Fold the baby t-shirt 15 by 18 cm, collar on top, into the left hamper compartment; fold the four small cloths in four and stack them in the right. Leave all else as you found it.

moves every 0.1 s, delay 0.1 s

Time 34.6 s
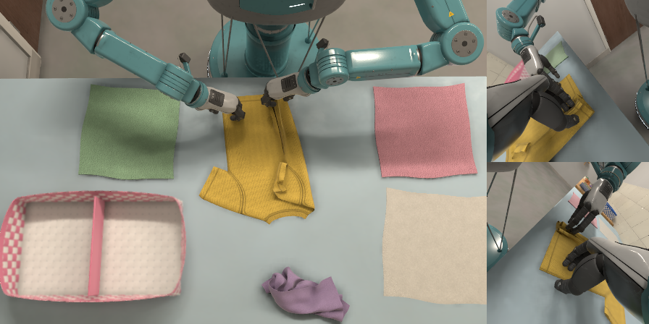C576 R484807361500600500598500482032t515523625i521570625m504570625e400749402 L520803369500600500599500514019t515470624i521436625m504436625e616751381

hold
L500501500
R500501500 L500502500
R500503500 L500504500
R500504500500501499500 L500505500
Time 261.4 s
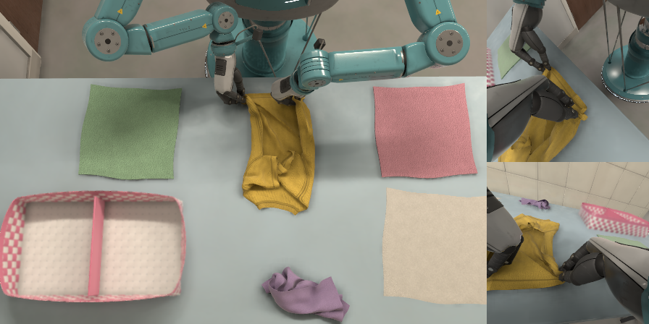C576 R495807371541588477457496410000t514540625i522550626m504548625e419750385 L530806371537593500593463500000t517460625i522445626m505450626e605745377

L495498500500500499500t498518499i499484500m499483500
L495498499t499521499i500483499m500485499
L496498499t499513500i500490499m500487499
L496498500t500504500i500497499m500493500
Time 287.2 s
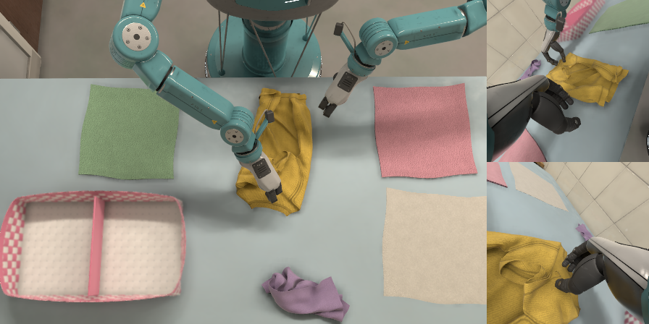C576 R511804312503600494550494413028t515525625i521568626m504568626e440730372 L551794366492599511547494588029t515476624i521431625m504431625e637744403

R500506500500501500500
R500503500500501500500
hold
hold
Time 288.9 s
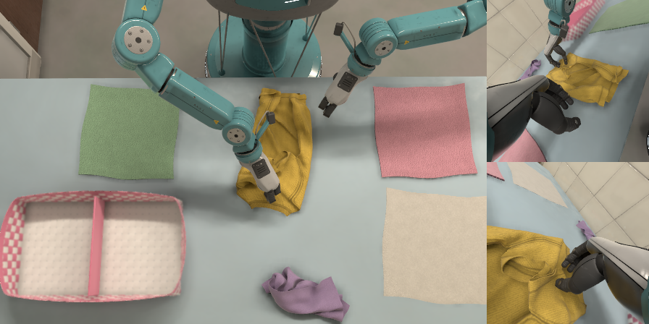C576 R511808312503600495547494412020t515529625i522563626m504564626e441733372 L551794366492599511547494588029t515476624i521431625m504431625e637744403

R500501500503501502500t500506500i500493500m500494500
R500501500503501502500t500506500i500493500m500494500
R499501501502500501500t500506499i500492499m500494499
R499501501502500500500t500506499i500492499m500494499
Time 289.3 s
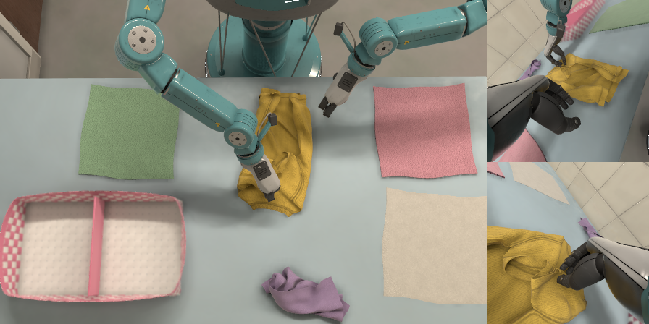C576 R511808312501600499547498412008t515534625i522557626m504558626e442732372 L551794366492599511547494588029t515476624i521431625m504431625e637744403

R499501502t500506500i500493499m500494500
R499500501i500494499
R499501501500500501500t500505500m500495500
Rt500508499m500494499
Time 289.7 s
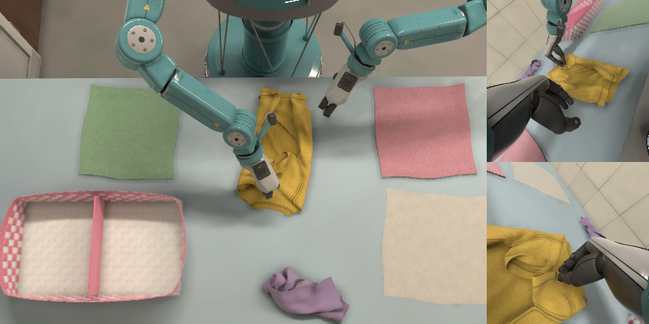C576 R510808313500600500547500412000t515538625i522551626m504551626e442732372 L551794366492599511547494588029t515476624i521431625m504431625e637744403

R500501500t500506499i499497499m501499499
Rt501516494i498489495m501495497
Rt503527488i497481491m501491495
Rt504535483i496476488m501488494
hold
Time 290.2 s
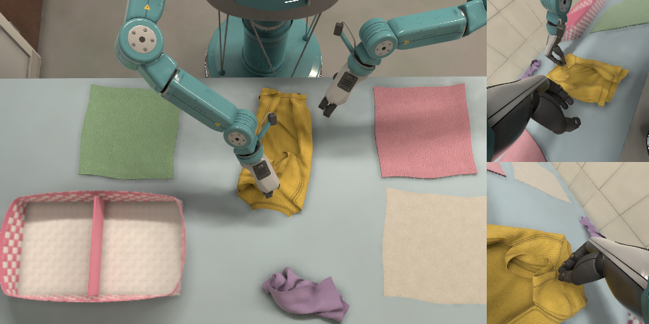C576 R510808313500600500547500412000t514540625i521549625m503550626e442732372 L551794366492599511547494588029t515476624i521431625m504431625e637744403

hold
hold
R501497500
R502494500
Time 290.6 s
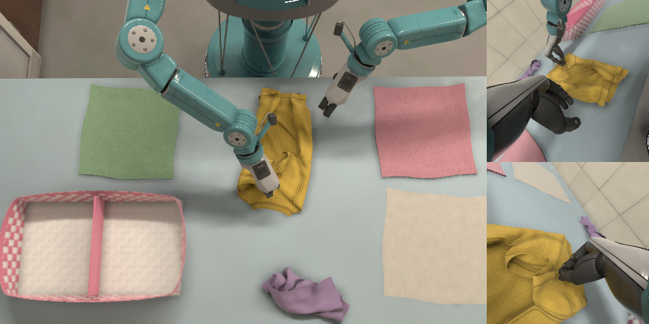C576 R510808313500600500547500412000t515540625i521547624m505550626e442732372 L551794366492599511547494588029t515476624i521431625m504431625e637744403

R503490500
R503487500
R503487500
R502491500
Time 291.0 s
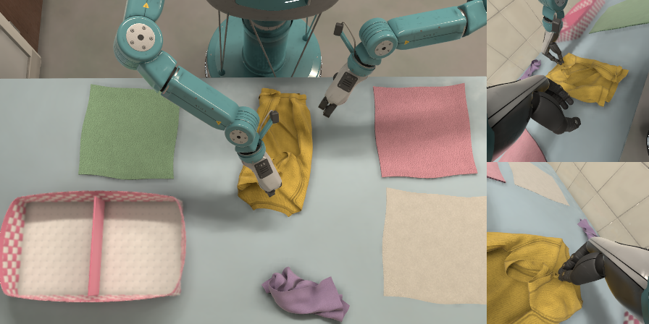C576 R511804313500600500547500412000t514540625i521547624m505550626e442730371 L551794366492599511547494588029t515476624i521431625m504431625e637744403

hold
hold
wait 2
R500499500
hold
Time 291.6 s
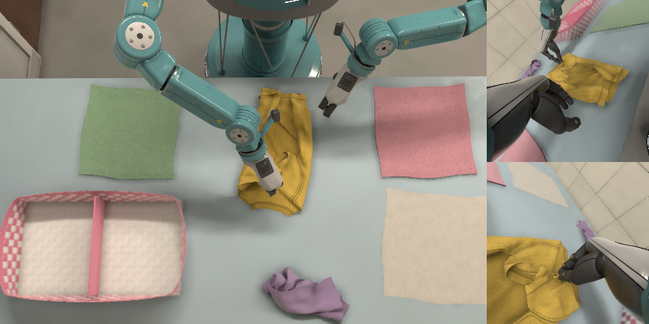C576 R512802313500600500547500412000t514540625i521547624m505550626e442729371 L551794366492599511547494588029t515476624i521431625m504431625e637744403

hold
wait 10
R502497499500499499500
R504494499
R506491499500500500500
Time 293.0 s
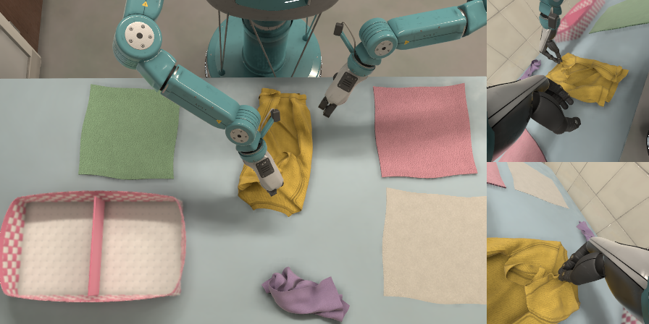C576 R513801313501600500547500412000t514540625i521547624m505550626e442728371 L551794366492599511547494588029t515476624i521431625m504431625e637744403

R508489500
R510489499
R510492499
R510496499
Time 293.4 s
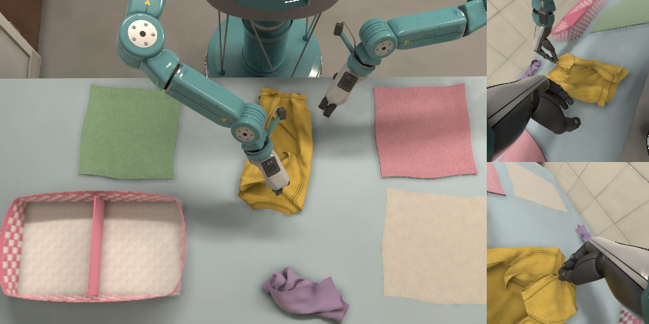C576 R516797313500600500547500412000t514540625i521547624m505550626e444726371 L551794366492599511547494588029t515476624i521431625m504431625e637744403

R510499499
R510501499499500501500
R510502499499500502500e513498499
R511502499499500502500
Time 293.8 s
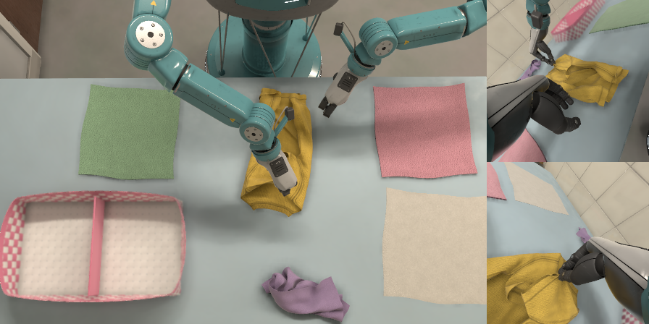C576 R521797312499600499547500412000t514540625i521547624m505550626e450726370 L551794366492599511547494588029t515476624i521431625m504431625e637744403

R510502499499500502500
R509502499499500502500
R508503499499500502500
R507505500
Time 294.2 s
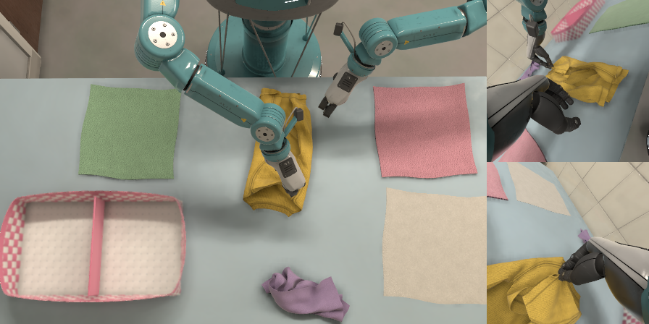C576 R524797312496600498547500412000t514540625i521547624m505550626e455727370 L551794366492599511547494588029t515476624i521431625m504431625e637744403

R506508501499500501500
R505510500498500502500
R505512500
R504510500499500501500
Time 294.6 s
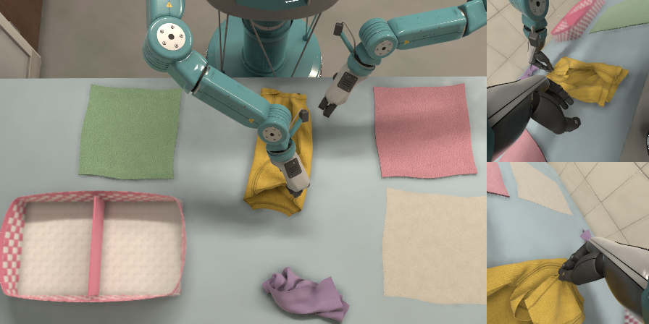C576 R527801312494600496547500412000t514540625i521547624m505550626e457728370 L551794366492599511547494588029t515476624i521431625m504431625e637744403

R502508500
R501504500500500501500
hold
hold
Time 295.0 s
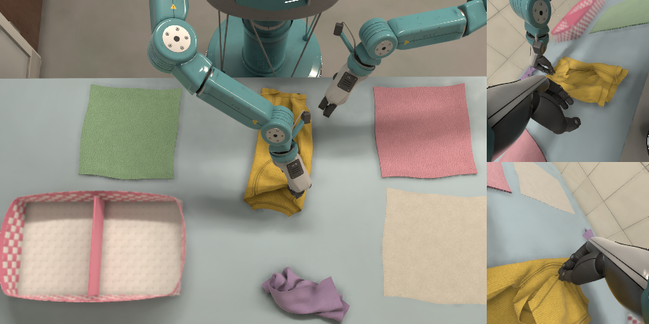C576 R527804312493600496547500412000t514540625i521547624m505550626e460731370 L551794366492599511547494588029t515476624i521431625m504431625e637744403

hold
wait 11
R501501500499500499500
R502503500498500499500
R502505500497500499500
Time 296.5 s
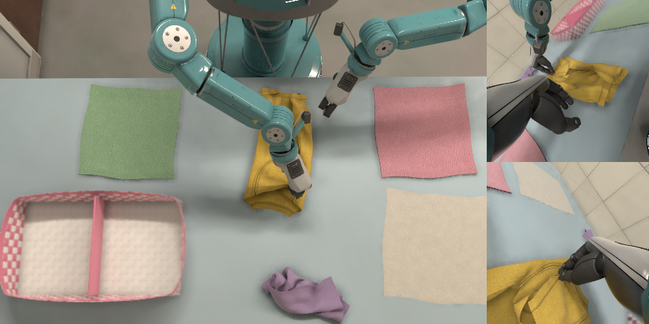C576 R528804312493600495547499412000t514540625i521547624m505550626e460731370 L551794366492599511547494588029t515476624i521431625m504431625e637744403

R503505501496500498500
R502505501497500498500
R502504500498500499500
hold
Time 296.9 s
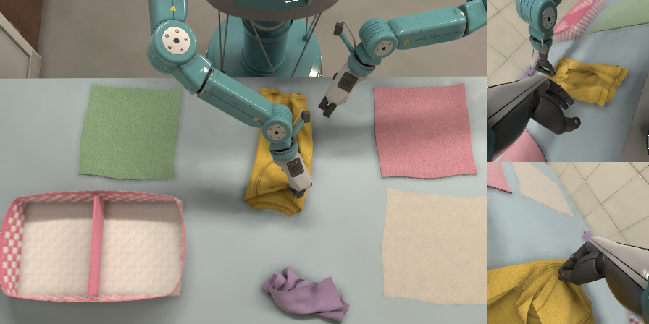C576 R529806312496599491547494412000t514540625i521547624m505550626e459733370 L551794366492599511547494588029t515476624i521431625m504431625e637744403

hold
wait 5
R500500499t504533484i497481490
R501500498t503520490i499494497m499497496
R502499497t501498498i501511501m499511499
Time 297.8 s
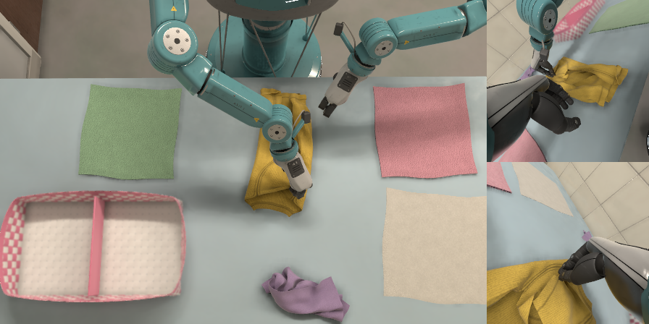C576 R529806311496599490547493412000t514540625i521547624m505550626e459733371 L551794366492599511547494588029t515476624i521431625m504431625e637744403

R502499496499500500500t501487499i501520501m499517500
R502499496t501481500i500521500m500517500
R502499496i499515500m500511501
R502499497t500493500i499506500m500504500
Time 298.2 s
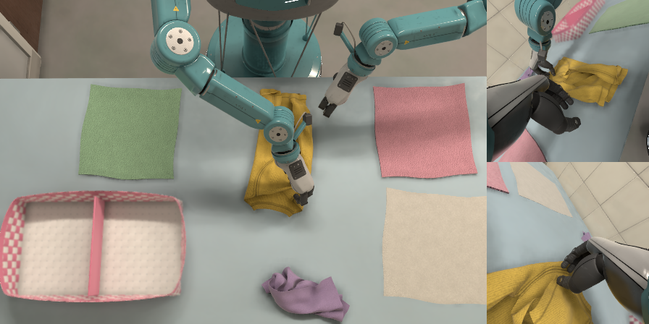C576 R530806310496599489547493412024t515528624i522567625m504568625e461733371 L551794366492599511547494588029t515476624i521431625m504431625e637744403

R501499498i499501500
Re502496500
R500498499
R500495500500501500500
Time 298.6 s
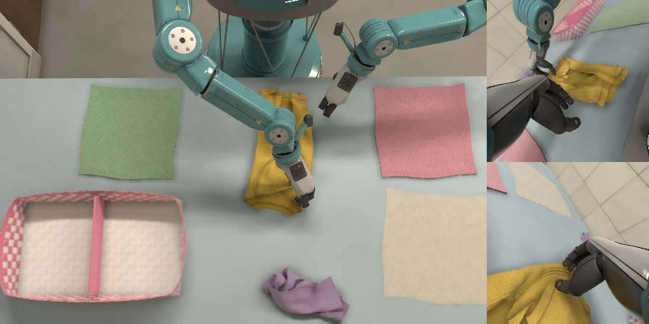C576 R530805309496599489547492412031t515524624i521570625m504570625e462732371 L551794366492599511547494588029t515476624i521431625m504431625e637744403

R500492500
R499488500501501499500
R498485500
R498483500501500500500
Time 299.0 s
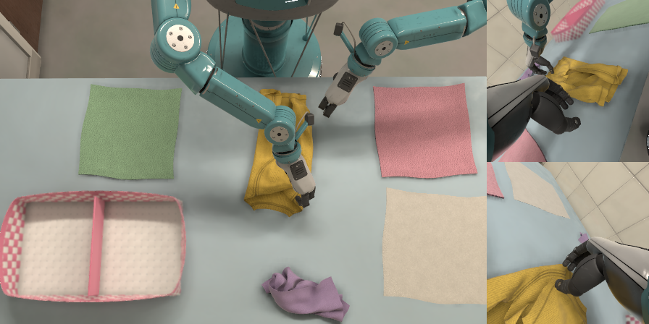C576 R530800309496599490546493411031t515524624i521570625m504570625e461730370 L551794366492599511547494588029t515476624i521431625m504431625e637744403

R498484500501501500500
R499487501501501500500
R499491501
hold
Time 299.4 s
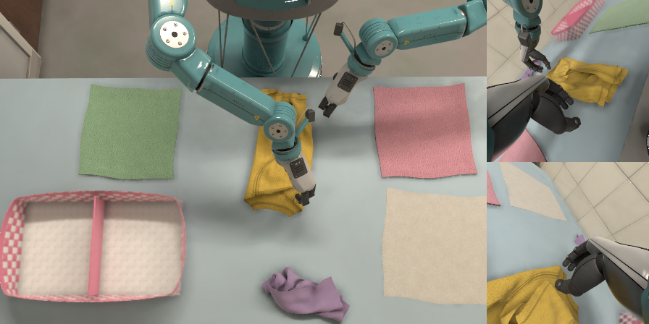C576 R529795309496600491545494411031t515524624i521570625m504570625e459726370 L551794366492599511547494588029t515476624i521431625m504431625e637744403

R500499500
hold
hold
R497499503501500500500
R494498507501501499500
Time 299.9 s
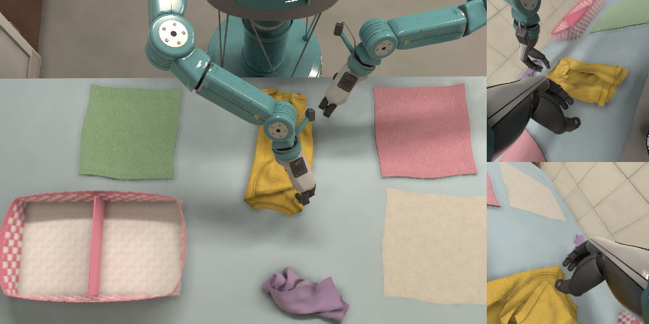C576 R529794310496600492545494411031t515524624i521570625m504570625e458726370 L551794366492599511547494588029t515476624i521431625m504431625e637744403

R489496512502501498500
R486495517502501498500e478490500
R482494521503502498500
R480494524504503498500
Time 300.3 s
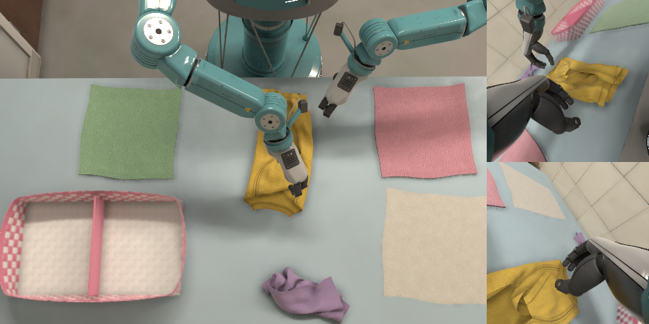C576 R523792317499600495543495410031t515524624i521570625m504570625e449723370 L551794366492599511547494588029t515476624i521431625m504431625e637744403

R479494526504503498500
R479495528504503498500
R481496527504503498500e474493506
R483498527504502498500e477494506
